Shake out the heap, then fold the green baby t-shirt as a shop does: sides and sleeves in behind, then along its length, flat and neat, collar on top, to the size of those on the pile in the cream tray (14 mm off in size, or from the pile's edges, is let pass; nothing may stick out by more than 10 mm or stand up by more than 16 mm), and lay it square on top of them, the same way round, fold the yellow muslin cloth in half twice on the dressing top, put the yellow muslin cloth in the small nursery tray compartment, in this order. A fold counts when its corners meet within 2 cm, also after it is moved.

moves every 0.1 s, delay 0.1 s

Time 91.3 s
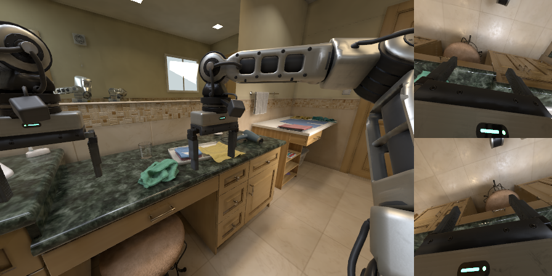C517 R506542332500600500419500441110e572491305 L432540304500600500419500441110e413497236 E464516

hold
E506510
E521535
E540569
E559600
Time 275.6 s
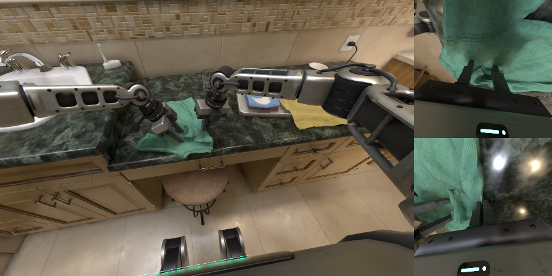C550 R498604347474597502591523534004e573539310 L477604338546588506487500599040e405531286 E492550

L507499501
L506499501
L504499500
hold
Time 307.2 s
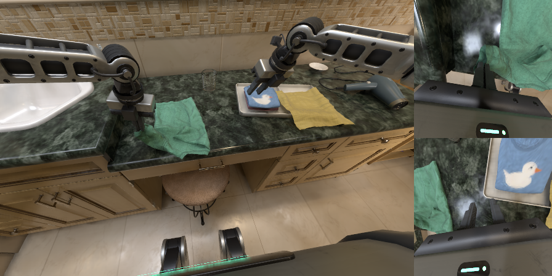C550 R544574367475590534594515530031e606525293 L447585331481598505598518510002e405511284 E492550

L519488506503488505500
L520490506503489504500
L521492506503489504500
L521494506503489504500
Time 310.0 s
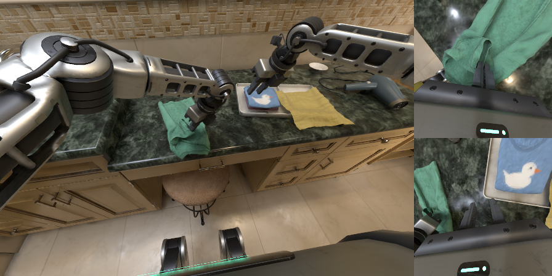C550 R544574367475591534594515530031e606525293 L486599342457590510563521575002e455524297 E492550

L507502499
L507502498
L507502498
L507502498
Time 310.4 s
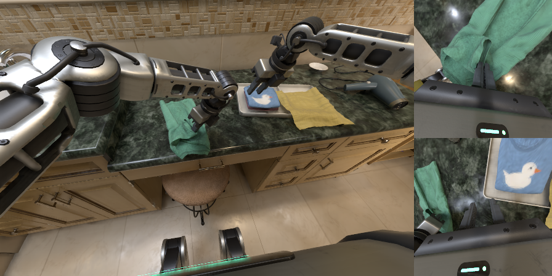C550 R544574367475591534594515530031e605525293 L489599341457590510563521575002e458525297 E492550

L507502498
L506501499
L505501499
hold
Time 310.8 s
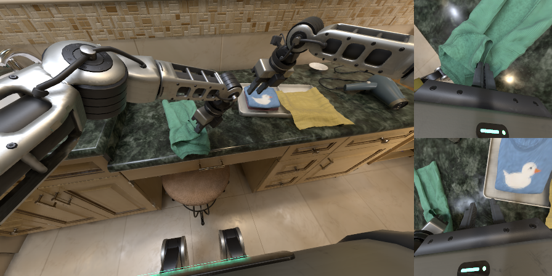C550 R544574367475590534594515530031e606525293 L492600341457590510563521575002e460526296 E492550

hold
hold
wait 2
L500499500500500500510
L500499500500500500506
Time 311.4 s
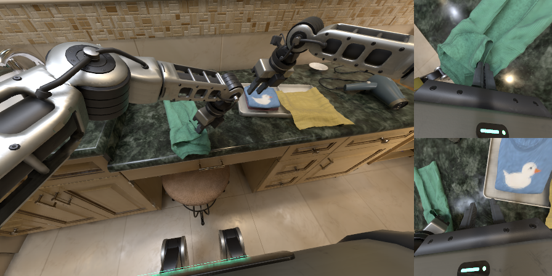C550 R544574367475590534594515530031e606525293 L492600341457590510563521575011e460526296 E492550

L500499500500500500504
hold
L501499501500500500505
hold
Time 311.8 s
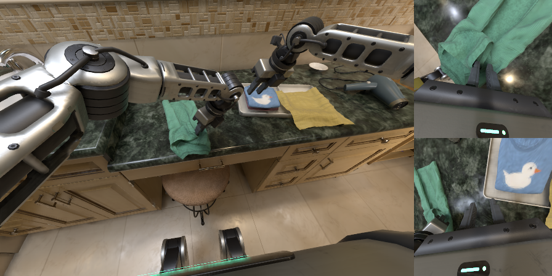C550 R544574367475590534594515530031e606525293 L492600341457590510563521575020e460526296 E492550

L501499500
L502499500
L505498500
L507498499
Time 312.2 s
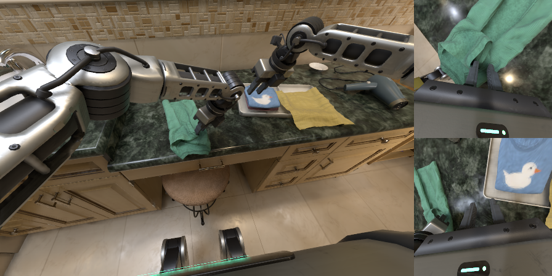C550 R544574367475591534594515530031e606525293 L494599341457590510563521575020e461526296 E492550

L508498499500500500503
L507497500500500500503
L506496500
L503493500
